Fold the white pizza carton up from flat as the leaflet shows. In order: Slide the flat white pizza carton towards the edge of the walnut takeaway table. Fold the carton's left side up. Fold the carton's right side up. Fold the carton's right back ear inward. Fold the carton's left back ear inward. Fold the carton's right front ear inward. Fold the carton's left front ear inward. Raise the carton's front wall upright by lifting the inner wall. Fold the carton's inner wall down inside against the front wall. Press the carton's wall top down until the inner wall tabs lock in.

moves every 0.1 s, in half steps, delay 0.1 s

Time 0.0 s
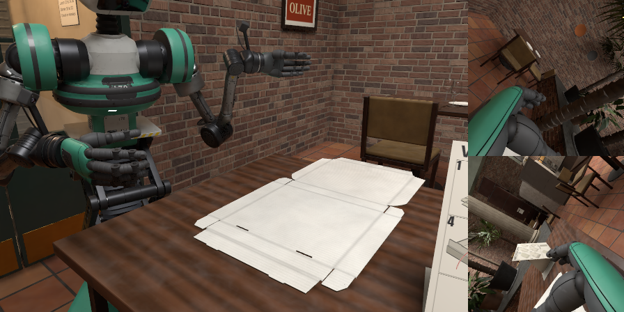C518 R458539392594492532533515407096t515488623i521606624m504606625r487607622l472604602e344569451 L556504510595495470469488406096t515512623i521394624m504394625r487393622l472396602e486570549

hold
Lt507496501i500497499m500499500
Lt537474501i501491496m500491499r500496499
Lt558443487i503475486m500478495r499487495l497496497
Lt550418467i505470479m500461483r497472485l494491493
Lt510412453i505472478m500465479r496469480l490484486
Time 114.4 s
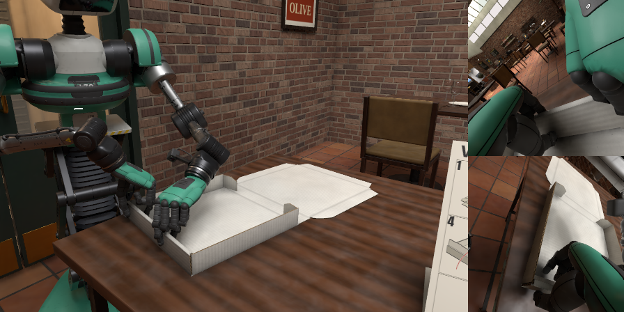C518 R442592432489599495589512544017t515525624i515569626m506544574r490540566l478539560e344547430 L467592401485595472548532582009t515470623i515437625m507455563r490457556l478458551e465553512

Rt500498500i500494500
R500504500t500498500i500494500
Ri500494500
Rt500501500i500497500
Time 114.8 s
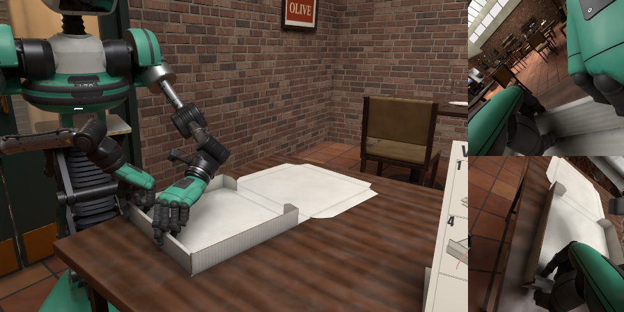C518 R442593432489599495589512544013t515524624i515562626m506544574r490540566l478539560e344547430 L467592401485595472548532582009t515470623i515437625m507455563r490457556l478458551e465553512

Rt501508498i502492497m500500499r500500499l501500499
Rm500500498r500500498l501501498
Rt501509498i502491497m500500497r500500497
Rt501509498i501490497m500500497r500500497l500500498
Rt501510499i501489497m500500497r500500497l500500498
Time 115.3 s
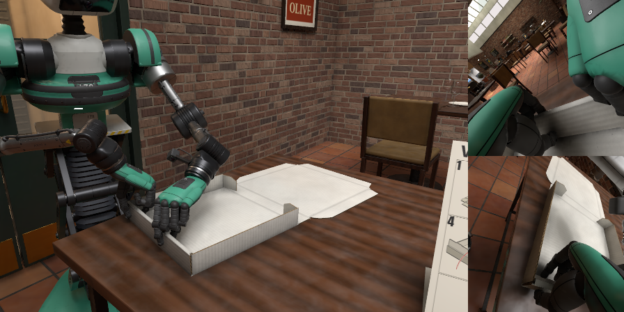C518 R442593432489599495589512544011t515526624i516560625m506544573r490540565l479539558e344547430 L467592401485595472548532582009t515470623i515437625m507455563r490457556l478458551e465553512

Rt501511498i502488496m500500497r500500497l500500498
Rt501513498i502487496m500500497r500500497l500501498
Rt501514496i502486495m500500497r500500497l500501498
hold
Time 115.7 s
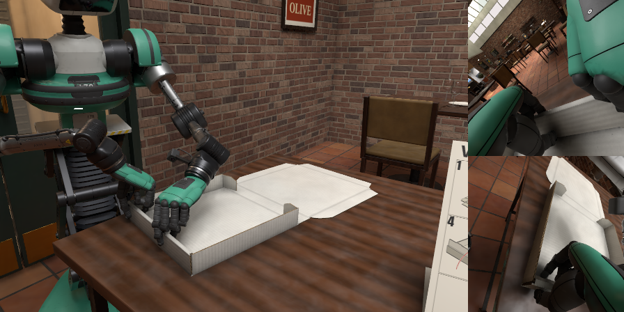C518 R442593432489599495589512544009t515527624i517559625m506544568r490540561l479540555e344547430 L467592401485595472548532582008t515470623i515438625m507455563r490457556l478458551e465553512

Ri502486495m500500497r500501497l500501498
hold
hold
Rt501513497m500501498r499501499l500501498
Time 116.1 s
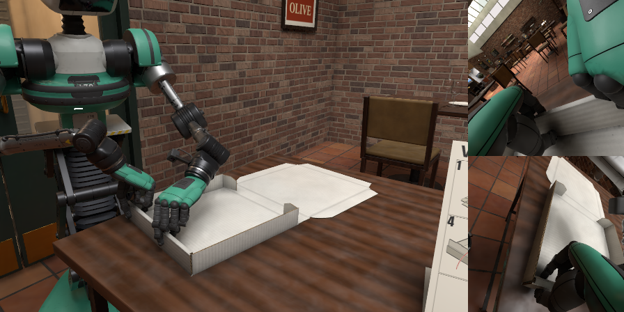C518 R442593432489599495589512544008t515528624i516558625m506544565r490541558l478541553e344547430 L467592401485595472548532582007t516469623i515438625m507455563r490457556l478458551e465553512

hold
hold
Rm500500499r500501499
hold
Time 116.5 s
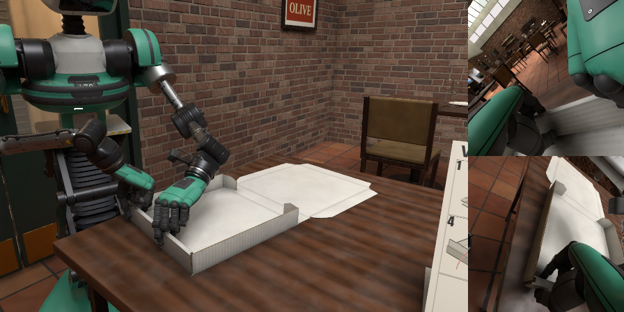C518 R442593432489599495589512544008t515528624i516557625m507545563r490542557l478542551e344547430 L467592401485595472548532582007t516469623i515439625m507455563r490457556l478458551e465553512

hold
hold
hold
hold
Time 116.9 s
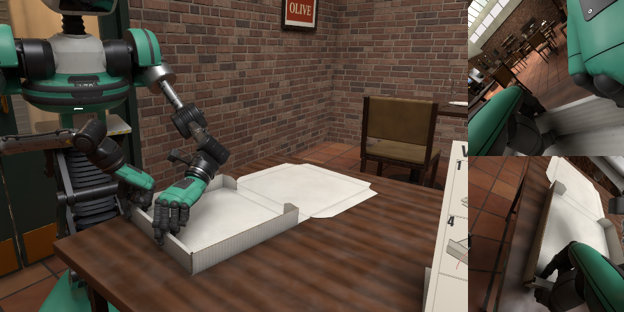C518 R442593432489599495589512544008t515529624i516557625m507545563r490543556l478542551e344547430 L467592401485595472548532582007t516469623i515439625m507455563r490457556l478458551e465553512

hold
hold
hold
hold
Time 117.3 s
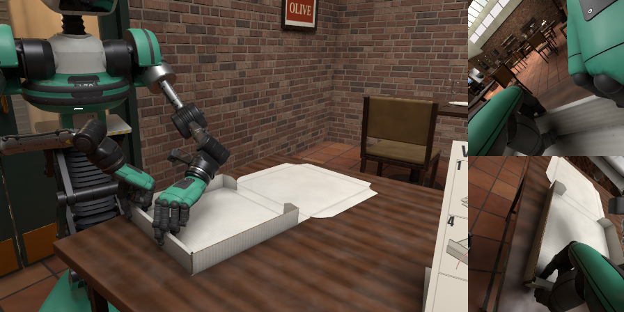C518 R442593432489599495589512544007t516529624i516557625m507545563r490543556l478542551e344547430 L467592401485595472548532582006t517469623i516439625m507455563r490457556l478458551e465553512

hold
hold
hold
hold
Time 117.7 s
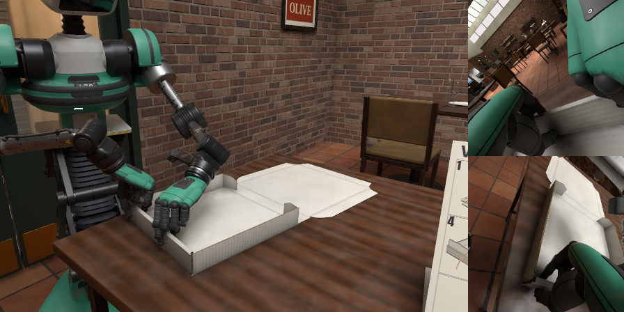C518 R442593432489599495589512544007t516529624i516557625m507545563r490543556l478542551e344547430 L467593401485595472548532582006t517468623i516439625m507455563r490457556l478458551e465553512

hold
hold
hold
hold
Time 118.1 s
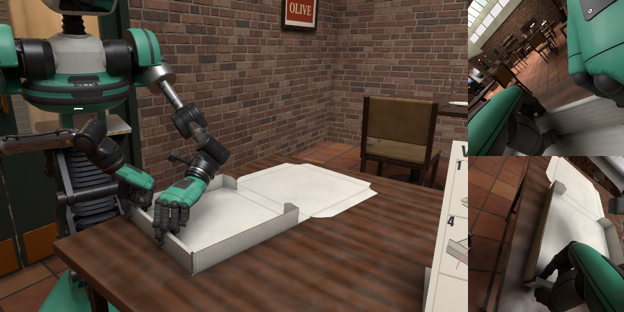C518 R442593432489599495589512544007t516529624i516557625m507545563r490543556l478542551e344547430 L467593401485595472548532582006t517468623i516440625m507455563r490457556l478458551e465553512

hold
hold
Ri502489496
Lt504477491
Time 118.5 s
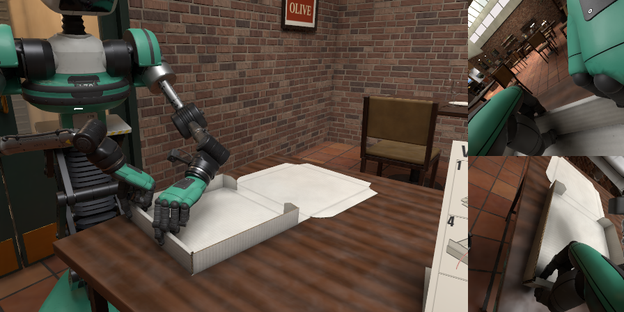C518 R442593432489599495589512544007t516529624i516556625m507545563r490543556l478542551e344547430 L467593401485595472547532582006t517468623i516440624m507455563r490457556l478458551e465553512

R498502500504500496500 L500500500504500498500
R496504498507500491500 L498500500507500491500
R496504496512500485500 L496500498512500485500
R496502496518500480500t501515496i502486495 L496498498518498478500t504475490i505526488
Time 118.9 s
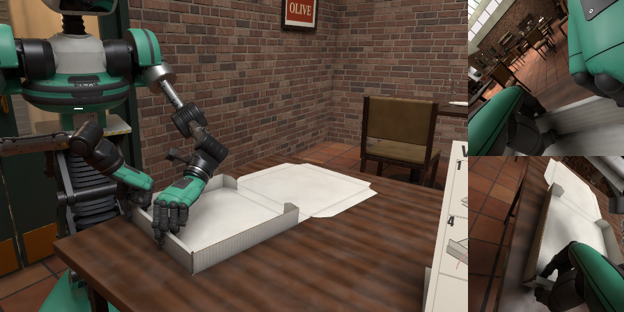C518 R442593432494600498589506544006t516530624i517557625m507545563r490543556l478542551e343548431 L467592401488596475549528583005t517468623i516440624m507455563r490457556l478458551e466552512

R495502494520502476500t501517494i502483493 L496498496520498476500
R495500494520502476500t502520493i503480491 L498498498520500478500
R496500496516500480500t502521492i504477489 L498498498516500480500
R498500496512500485500t502522492i505475488 L498498498512498485500i504523490
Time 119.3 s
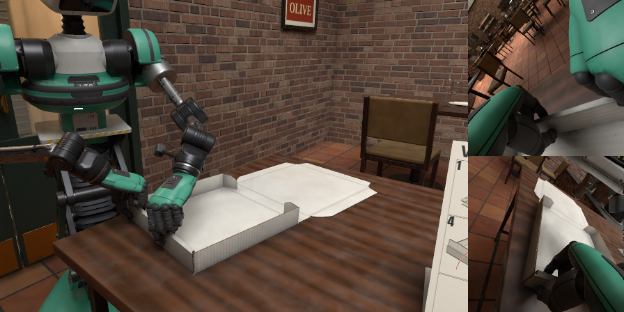C518 R441593432509599512589486543002t516533623i516556625m507545563r490543556l478542551e337552433 L467592401504599488552508585002t517467623i516444623m507455563r490457556l478458551e466548508

R500500498507500491500t502522491i505474487 L498498500507498491500
Lt503474489
Rt502524490i505475487
Lt502474489i503522490
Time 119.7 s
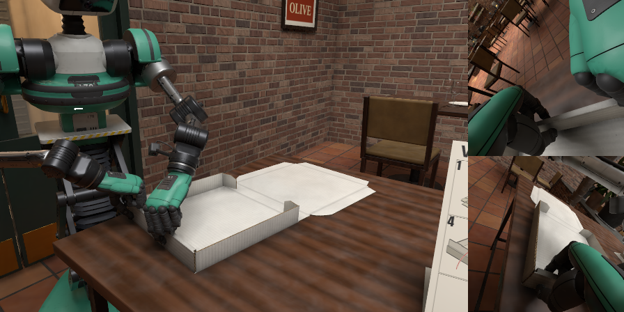C518 R441593432514598516588480543000t516534623i517554624m507545562r490543556l478542551e335553434 L467592401510599492551502586000t518466623i518446623m507455563r490457556l478458551e466546506

hold
R500500498
Lt503482494i503516493
Lt501494498i501505498
Lt500501500i499499500
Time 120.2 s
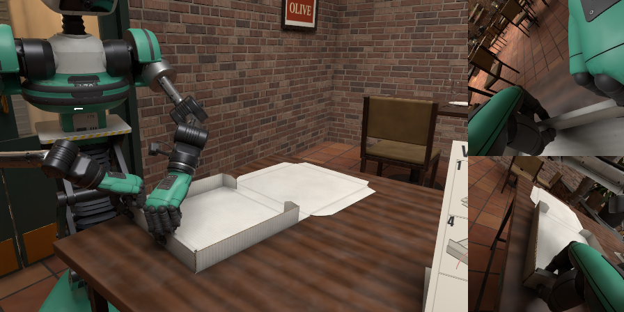C518 R441593431514598516588480543000t516534622i517553624m507545563r490543556l478542551e335553434 L467592401509599492551502586000t516465623i517446624m507455563r490457556l478458551e466546506

Lt500502500i499499500
Lt501502500i500498500
Rt502520493i504480491 Lt501502500i500498500
Rt503522492i505477489 Lt501506500i499492500m500500502r500501502l500501501
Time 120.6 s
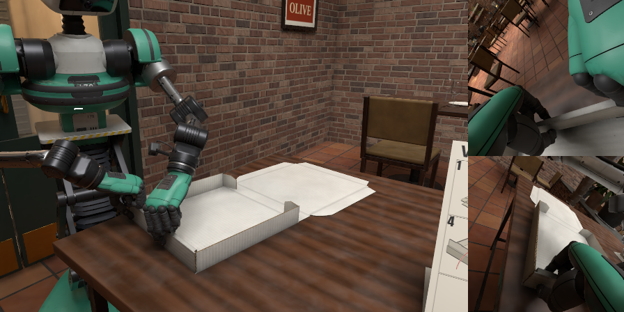C518 R441593431514598516588480543000t516535622i517553624m507545563r490543556l478542551e335553434 L467592401509599492551502586003t516467623i517443624m507455563r490457556l478458551e466546506

Rt502515495i503484493 Lt499512501i498486501m500502504r500502504l500501504
Ri503483492 Lt499516501i499481501m500501507r500503505l501502506
Rt501511497i502487495r500501499 Lt499518501i499480501m500500506r500501506l500501504
Rt501508498i500490496 Lt499519500i499480500m500500506l500500502
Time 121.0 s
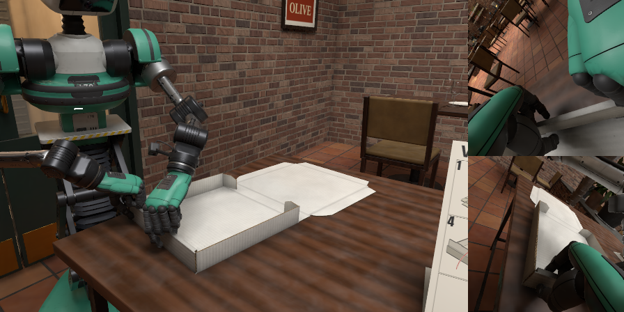C518 R441593431514598516588480543000t516535623i518554625m507545563r490543556l478542551e335553434 L466592401509599492551502586020t516478624i516430625m507457567r490459559l478460554e466546506

Rt500511497i499487494 Lm500500504r500499503l500500502
Rt501509498i501489496 Lm499500503r500500502
R500500500 Lr500500502
Lm500500501l501500501
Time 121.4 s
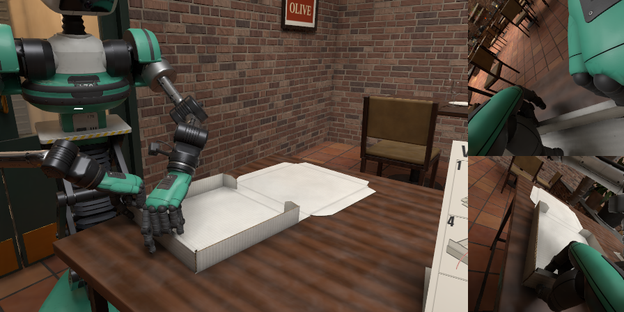C518 R441593431514598516588480543000t516534623i517554625m507545562r490543555l478542551e335553434 L467592401509599492551502586048t515496624i515410625m506457573r490459564l478460557e466546506

Rt502512496i503486494 Lr500501501l501500501
Rt502508497i502489495 Lr500501501
L500498500l500500501
L500492500l500501501
L500476500
L500462502
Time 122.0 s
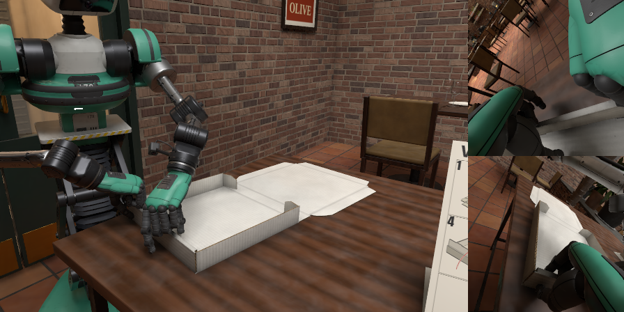C518 R441593431514598516588480543000t516534623i516554625m507545562r490543555l478542551e335553434 L467592401509599492551502586049t515497624i515410625m506457574r490460566l479461559e466546506

L500450502
L502444500500498500500
L506452497496486502500
L510464495492474505500
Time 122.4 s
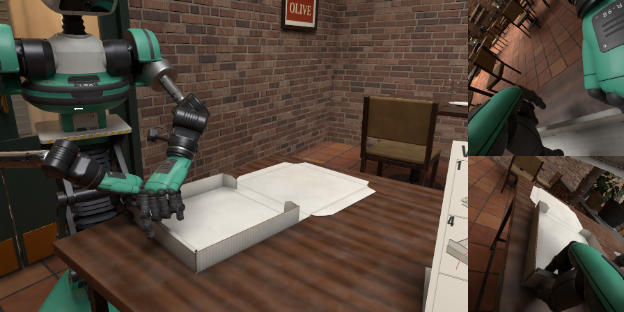C518 R441593431514598516588480543001t516534623i516554625m507545562r490543555l478542551e335553434 L467582401510599492551502586049t515497624i515410625m506457574r490460566l479461560e468544506

L511474491491468507500
L512478485491466507500
L512484479490466505500
L511488475490466505500
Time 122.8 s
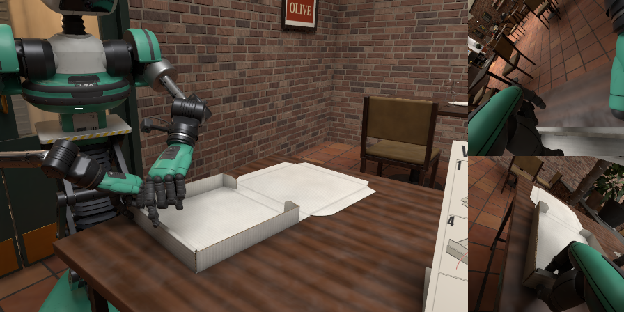C518 R441593431514598516588480543001t516534623i516554625m507545562r490543555l478542551e335553434 L469576399507599488531509595049t515497624i515410625m506457574r490460566l479461560e469545508

L513492474490466505500
L513494474488466505500
L514494476488466505500
L512496477490466505500
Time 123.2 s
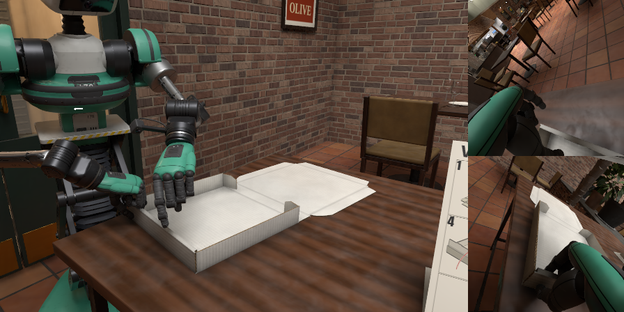C518 R441593431514598516588480543001t516534623i516554625m507545562r490543555l478542551e335553434 L472574393507598483507516598049t515497624i515410625m506457574r490460566l479461560e467546507

L514496478490466505500
L512498479490466505500
L514500480490466505500e487504491
Re497496494 L512504483490468503500
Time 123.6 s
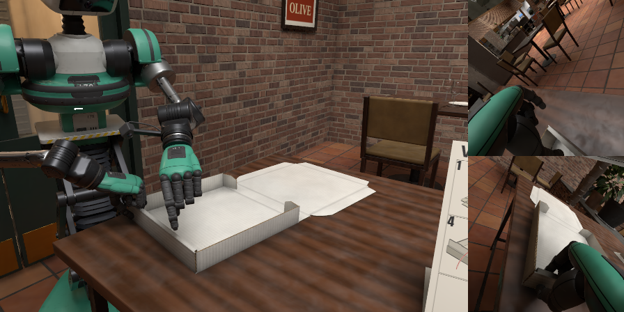C518 R441593431514598516588480543001t516534623i516554625m507545562r490543555l478542551e335553434 L475574388507597478482523596049t515497624i515410625m506457574r490460566l479461560e464548505

L509512489492476503500
L503518494494486503500
L502514498498494500500
hold
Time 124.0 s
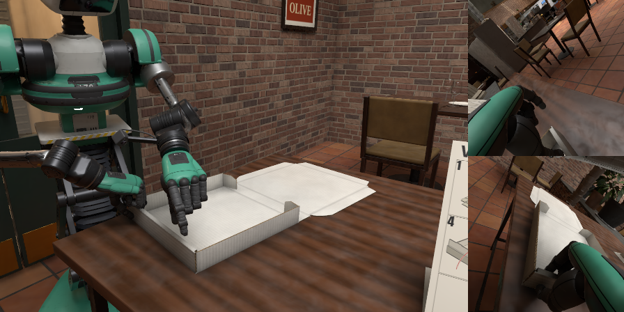C518 R441593431514598516588480543001t516534623i516554625m507545562r490543555l478542551e335553433 L477576386509596475465527590049t515497624i515410625m506457574r490460566l479461560e461549504

hold
L500502502
R502496502t501507498i501493497 L500510500
R502492502t501505499i501494498 L502518498
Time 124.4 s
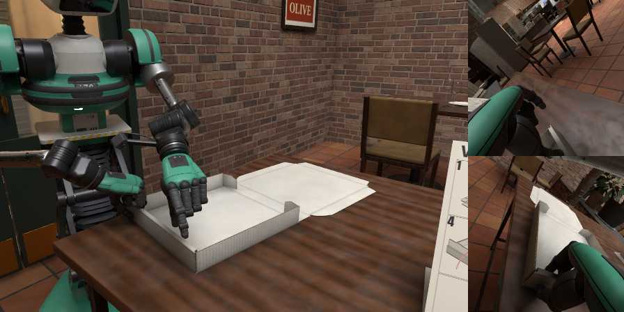C518 R441593431514598516588480543001t516534623i516554625m507545562r490543555l478542551e335553433 L477577386509596475465527590049t515497624i515410625m506457574r490460566l479461560e461549504

Rt501504499i501495498 L502524498
Rt501503500r500500501 L502526500
R500502500t501503500i500495499m500500501l501499501 L500524500
R502506500m500500502r500499501 L500530502500498500500
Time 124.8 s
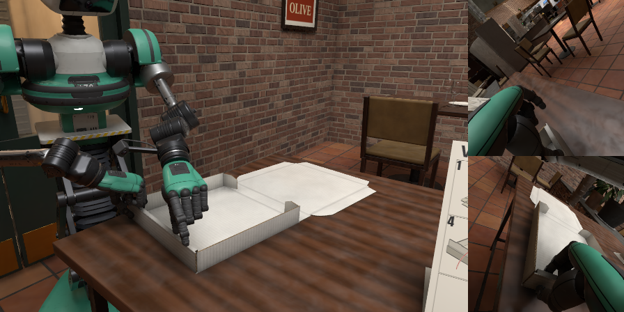C518 R441593432514598516588480543003t515532624i517554625m507545563r490543556l478542551e335553433 L477580385509596474465527590049t515497624i515410625m506457574r490460566l479461560e460549504

R502510500t502506498m500500501 L500536502t501500501
R502514500t502504499i501497499m500500501r500500501 L502540500
Rt502505498i500496498 L504540500t503501501
Rt503505499i501495498 Lt504502501
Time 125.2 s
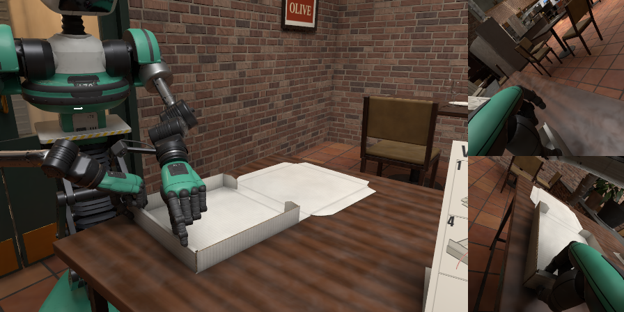C518 R441593432515598516588480543002t515533624i516554625m507545564r490543557l479541552e335553434 L476581385509596475464527589047t512496624i515410625m506457574r490460566l479461560e459549503

Rt503507498i501494498m500500499r500500499
Rt503508498i501494498l500501499 Lt505503501
Rt503509497i501493497
Lt506503500
R502506498t502507498i501495498 L504536500t506504500
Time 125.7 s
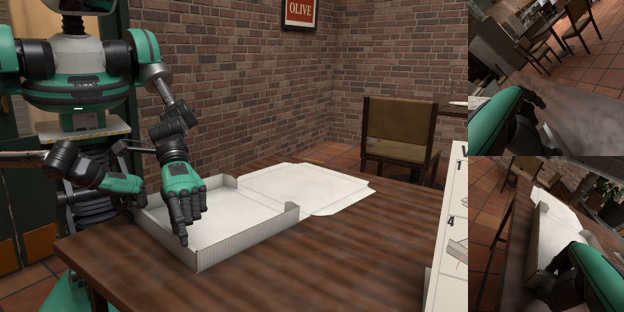C518 R441594432515598516588480543001t515533623i517553624m507545563r490543556l478542551e335553434 L476581385509597476464526590047t513495625i515410625m506457574r490460566l479461560e459549503

R502502498t501502500i500498500 L504510502t507504500
R502498498t500499500i500501500 L504480502
R502496498t500499500i500501500 L502458500
R500492500t500498500i500502500 L500444500t499501500
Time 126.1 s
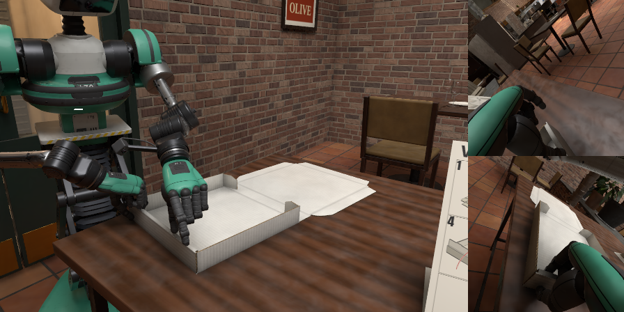C518 R442593432514598516588480543004t515531623i516554625m507545563r490543556l478542551e335553434 L477579385509597476464526590050t519498625i515410625m506457574r490460566l479461560e460549503

R500482502t500498500i500502500 L498438504496502498500t496499500
R500470502t500494500i499508500m500500502r500499502l500499501 L501430506496504498500t496498500e521482504
R500452500t500488500i498516500r500497503l500498503 L510432515490514497500e539488524
R500436500500502500500t501484501i499520501m500499507r500498506l501498506 L517442524481522496500e547502545
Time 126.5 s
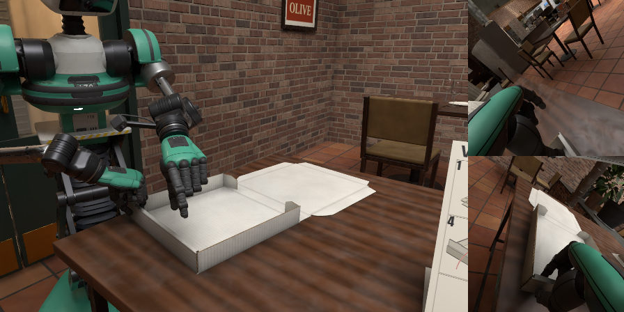C518 R442589432515598516588480543010t515527623i516560625m507545564r490542557l478541552e335552433 L477565386510596472466529589050t516498625i515410625m506457574r490460566l479461560e462547503

R500430502500510496500t500482501i499521501m500499504l500500504 L528460541477528496500
R498430502499518492500t500481501i500519500m500499507r500500503l500500502 L536472551476530497500
R494438501499524488500i500514500m500500505r500500502l500500502 L540482552476528497500
R494444501499528486500t500494500r500500502 L535488545480524498500
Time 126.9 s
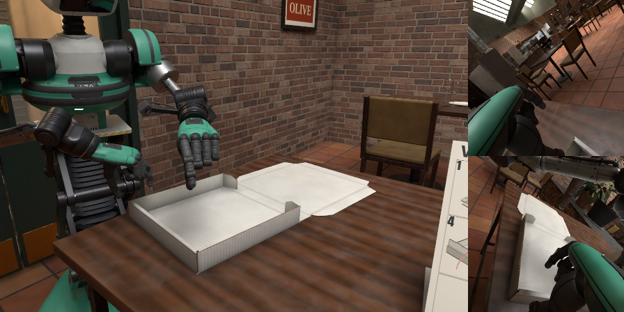C518 R442575431520597513591477535045t515505625i515585626m507544571r490540563l478540556e332549430 L483557394506590456485544588049t515497625i515410625m506457574r490460566l479461560e472549515

R490448501498530484500t500500499i500503500r500500502 L523494528488514499500
R486448499498530484500t500502500r500500502l500500501
R476452497498530484500t500501500
R467456493498532484500l500500501 L498500500
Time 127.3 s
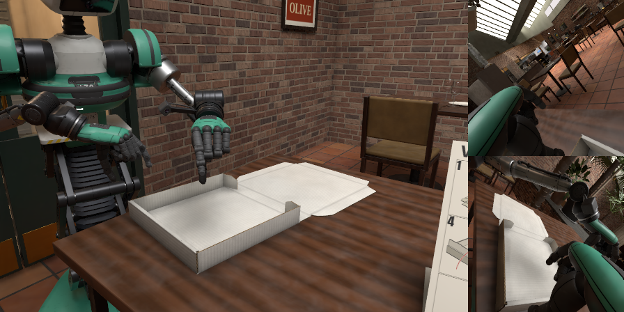C518 R440563431532594506593467515050t515503624i515590626m507544574r490540565l478540558e324549431 L487555398503586449493551586049t515497625i515410625m506457574r490460566l479461560e477549524

R459466490496532484500l501499501
R453478491497530486500
R451486491499528486500
R455488491499526486500
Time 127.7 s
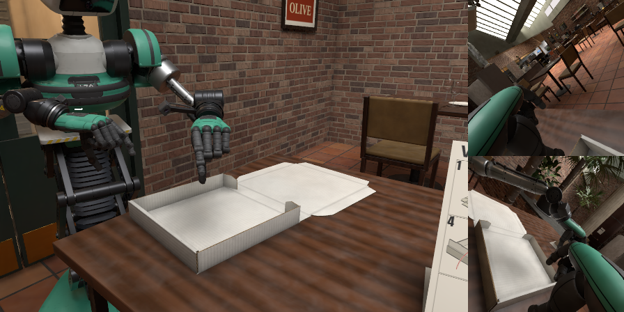C518 R431557429543590496590457495050t515503625i515591626m507544574r490540566l479539559e311549434 L487555398503586449492551586049t515497625i515410625m506457574r490460566l479461560e477549524

R471492495499518492500
hold
hold
hold
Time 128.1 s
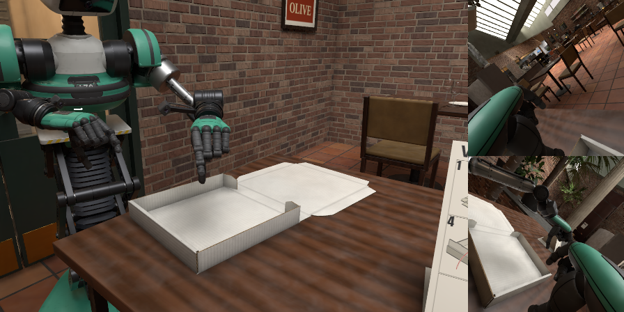C518 R427555428547588491587453486050t515503625i515591626m507544574r490540566l479539559e302549439 L487555398503586449492551586049t515497625i515410625m506457574r490460566l479461560e477549524

R500500500
hold
hold
L500500500
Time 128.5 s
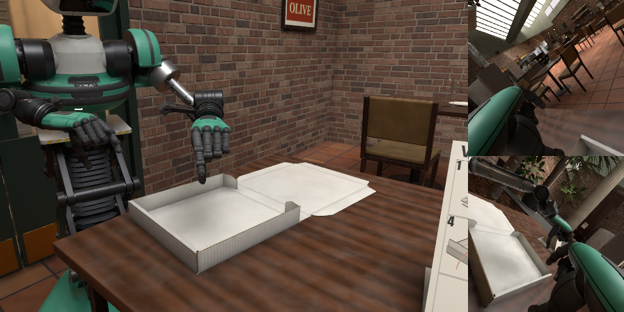C518 R427555428546588491587453486050t515503625i515591626m507544574r490540566l479539559e303549439 L487555398503586449492551586049t515497625i515410625m506457574r490460566l479461560e477549524

hold
hold
hold
hold
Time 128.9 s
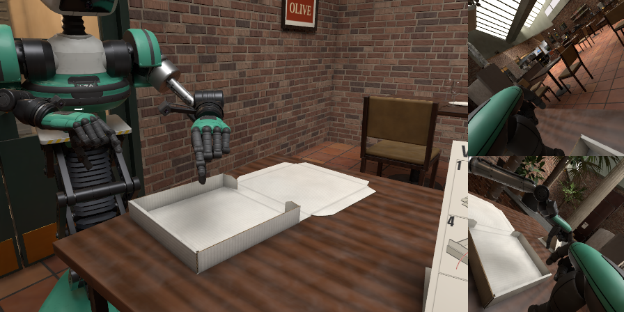C518 R427556428546588491587453486050t515503625i515591626m507544574r490540566l479539559e303549439 L487555398503586449492551586049t515497625i515410625m506457574r490460566l479461560e477549524

done
